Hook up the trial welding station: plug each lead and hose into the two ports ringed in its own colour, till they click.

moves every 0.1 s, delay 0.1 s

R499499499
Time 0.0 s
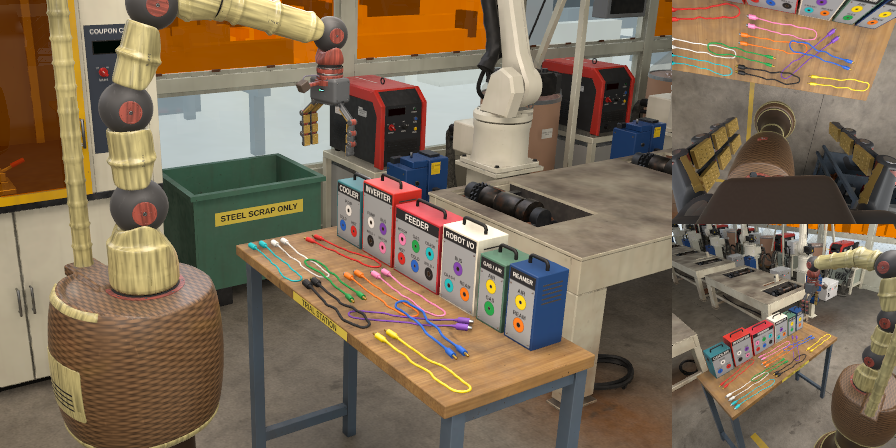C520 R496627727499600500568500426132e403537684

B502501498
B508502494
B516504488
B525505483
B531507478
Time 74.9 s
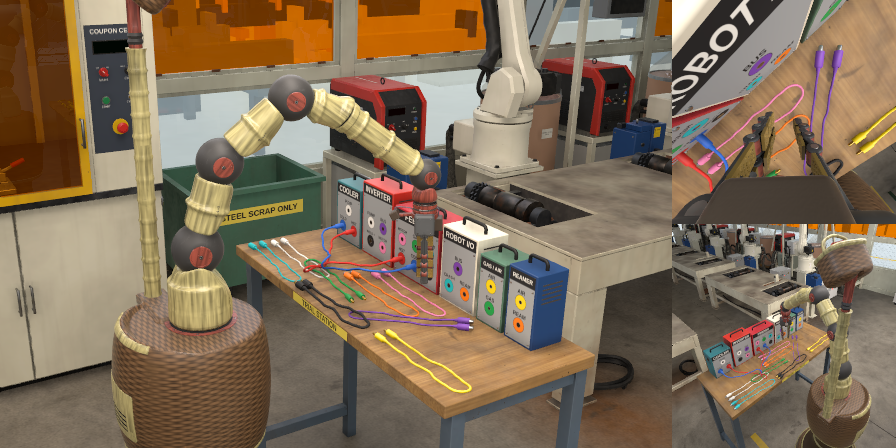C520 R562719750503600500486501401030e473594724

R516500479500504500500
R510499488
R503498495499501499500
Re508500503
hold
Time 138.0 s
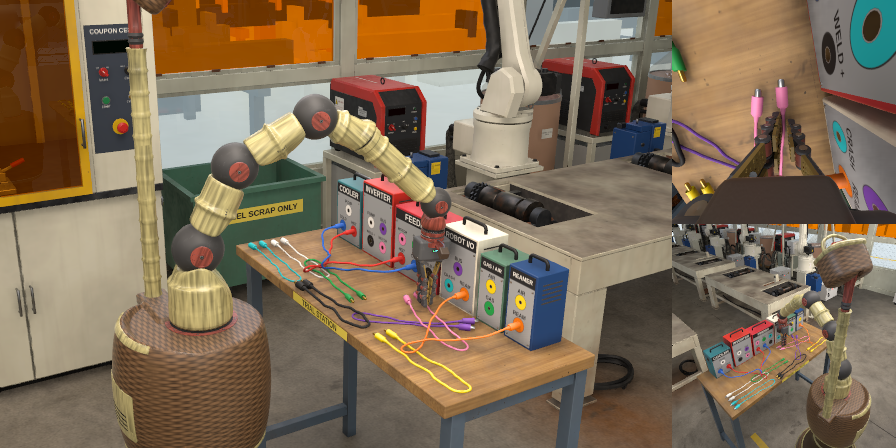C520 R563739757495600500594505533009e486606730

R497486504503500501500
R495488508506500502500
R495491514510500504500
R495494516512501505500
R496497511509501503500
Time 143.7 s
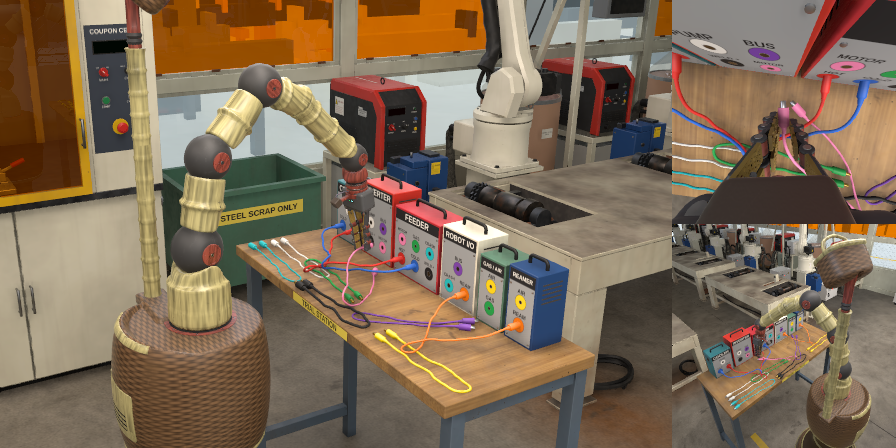C520 R520722815513599510564500423016e452591746

R504512520501508500500
R508510516501505500500
R510507511
R509503506
R507499503
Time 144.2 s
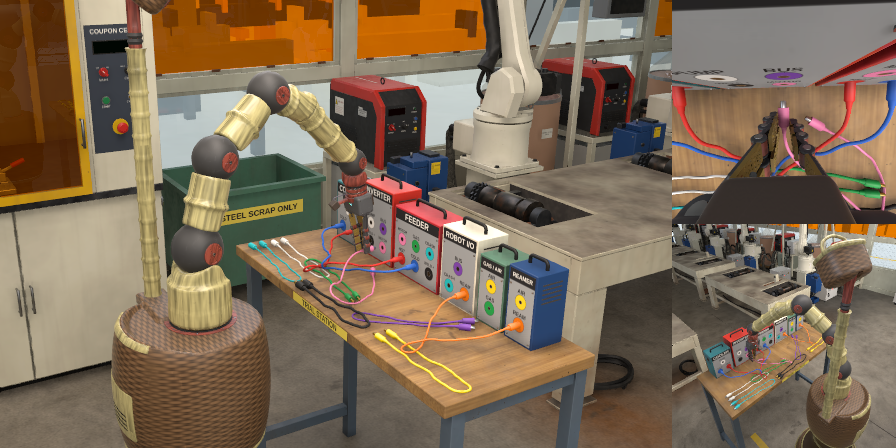C520 R522728826514599509553500415016e457597755

R504498501
hold
hold
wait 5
R500498498
R501498497
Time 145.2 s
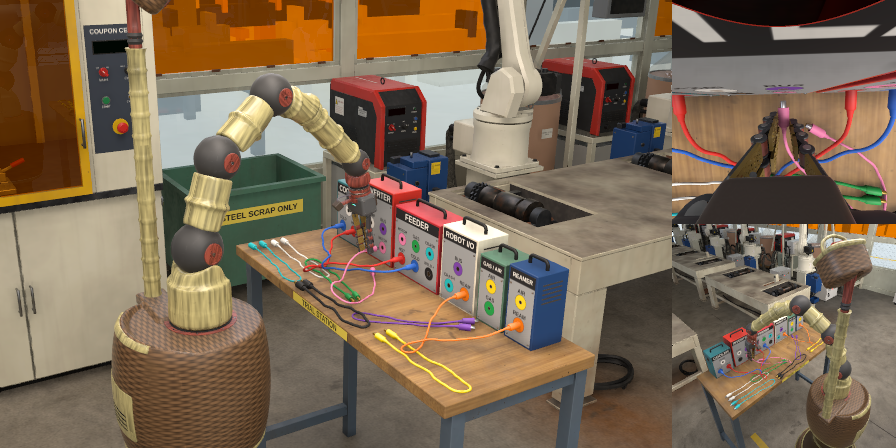C520 R524729827514599509553500415016e458598756

Re505501506
hold
R499499499
R500498499
R503497500499501500500
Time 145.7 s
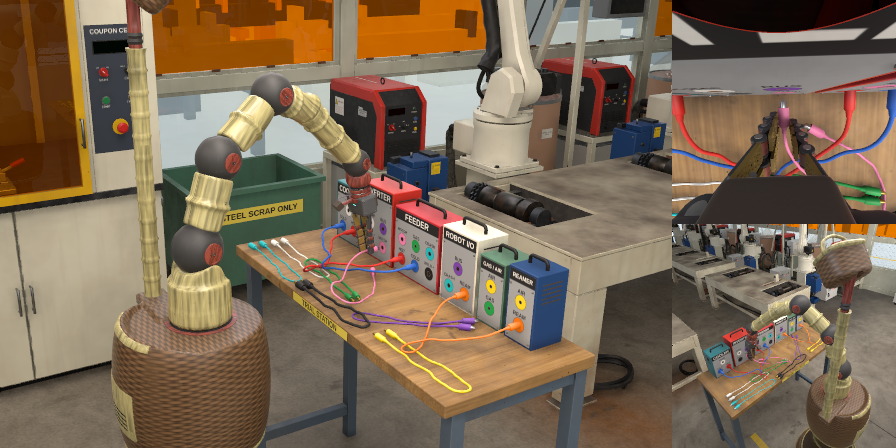C520 R524729827514599509553500415016e458598756

R506497501499501501500
R507498502
R507499502
R507498502
R506498502
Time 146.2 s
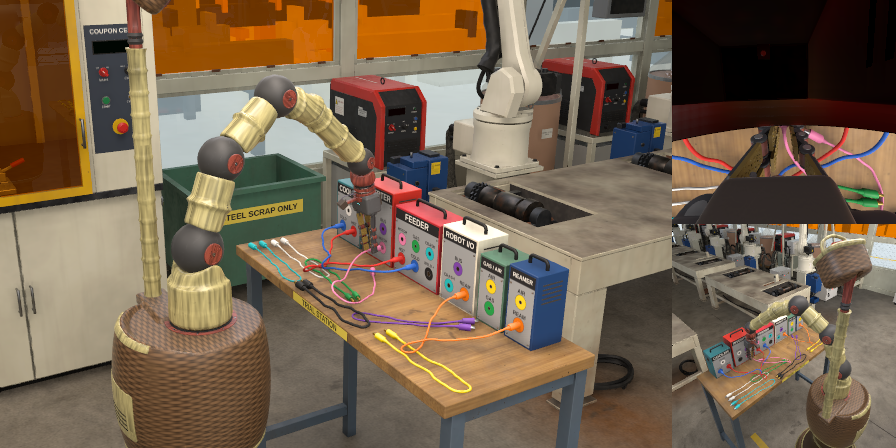C520 R528729828513599508553500415016e460599757

hold
R504498501
hold
hold
hold
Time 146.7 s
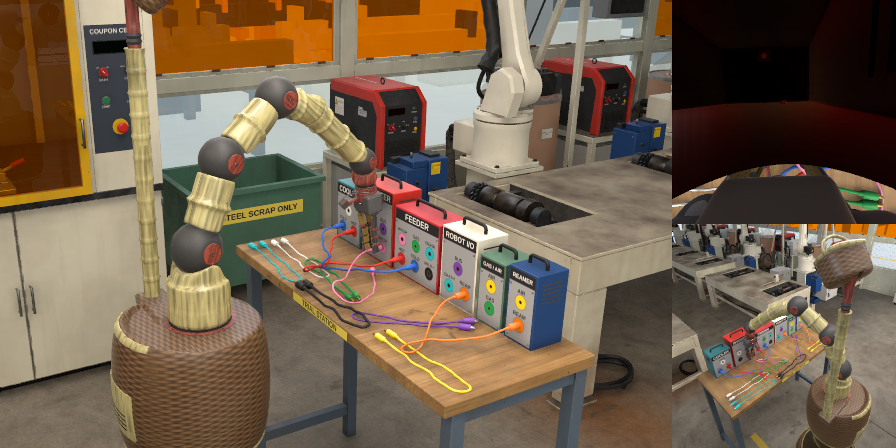C520 R528729829513599508553500415016e461600758

R505497503501500498500
R508496506502500498500
R512495508503500497500
R514494510
R513493509503500497500
R513492509
